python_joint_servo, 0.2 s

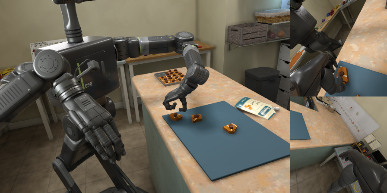R joints 66 64 -41 130 -113 98 -127, 402 -268 1132, 0 0 -100, 100 0 0, 96, tips 15 -12 123, 21 106 124, 4 106 125, -13 107 122, -28 104 102. L joints 86 52 -101 106 118 -92 -114, 308 227 953, -1 0 -100, 97 24 -1, 18, tips 17 -23 106, 17 -70 108, 7 -44 74, -10 -41 66, -22 -39 60. Torso joints 352. Base. Camera 781 -538 1458, -58 69 -42, 79 60 -10
right.servo_j([1.160, 1.119, -0.707, 2.263, -1.969, 1.706, -2.213])
right.gripper.move(0.096)
right.move_thumb(0.015, -0.012, 0.123)
right.move_index(0.021, 0.106, 0.124)
right.move_middle(0.004, 0.106, 0.125)
right.move_ring(-0.013, 0.107, 0.122)
right.move_little(-0.028, 0.104, 0.102)
left.servo_j([1.510, 0.907, -1.755, 1.856, 2.063, -1.613, -1.989])
left.gripper.move(0.018)
left.move_thumb(0.017, -0.023, 0.106)
left.move_index(0.017, -0.070, 0.108)
left.move_middle(0.007, -0.044, 0.074)
left.move_ring(-0.010, -0.041, 0.066)
left.move_little(-0.022, -0.039, 0.060)
torso.move(0.352)
base.move(0.000, 0.000, 0.000)

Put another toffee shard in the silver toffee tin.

right.servo_j([1.160, 1.119, -0.707, 2.263, -1.969, 1.705, -2.213])
left.servo_j([1.489, 0.872, -1.756, 1.847, 2.040, -1.603, -2.006])
left.gripper.move(0.019)
left.move_thumb(0.017, -0.024, 0.107)
left.move_little(-0.021, -0.039, 0.060)
